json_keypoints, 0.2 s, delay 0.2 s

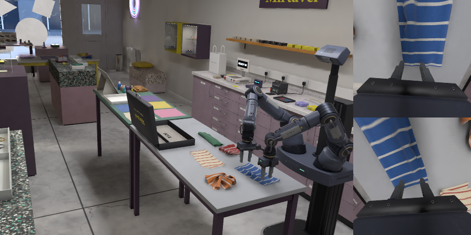R 497 -99 914, 0 0 -100, 99 -17 0, 42. L 492 96 895, 0 0 -100, -100 0 0, 42. Base. Camera 1730 1428 1774, -42 -86 -30, -90 43 4
{"right": {"points": [497.3, -99.2, 1033.9, 466.3, -93.8, 914.0, 527.5, -104.4, 913.8]}, "left": {"points": [492.1, 95.5, 1014.8, 460.8, 95.6, 894.9, 523.1, 95.7, 894.8]}, "base": [0.0, 0.0, 0.000]}

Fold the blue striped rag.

{"right": {"points": [488.9, -83.7, 1054.4, 460.5, -69.9, 934.5, 516.5, -96.9, 934.3]}, "left": {"points": [502.1, 108.3, 1047.0, 470.8, 108.4, 927.0, 533.1, 108.5, 926.9]}}
